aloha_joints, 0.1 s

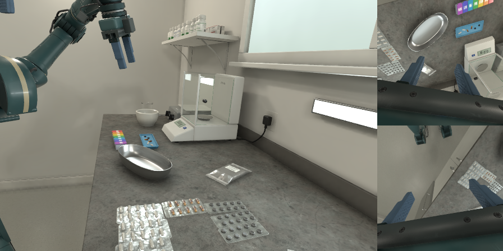R joints 151 0 -108 60 151 -108 60, 351 29 412, 0 0 -100, 0 100 0, 110. L joints 23 130 10 109 -60 108 -145, 272 432 342, 9 31 -95, -34 90 26, 61. Torso joints 366. Camera 760 -114 350, -43 87 -26, 89 46 8
[0.410, 2.276, 0.181, 1.905, -1.039, 1.885, -2.524, 0.56, 2.640, -0.003, -1.879, 1.046, 2.639, -1.886, 1.052, 1.00, 0.366]

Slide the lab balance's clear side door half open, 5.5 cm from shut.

[0.408, 2.244, 0.074, 1.896, -1.240, 1.824, -2.505, 0.46, 2.640, -0.002, -1.879, 1.047, 2.639, -1.886, 1.053, 1.00, 0.366]
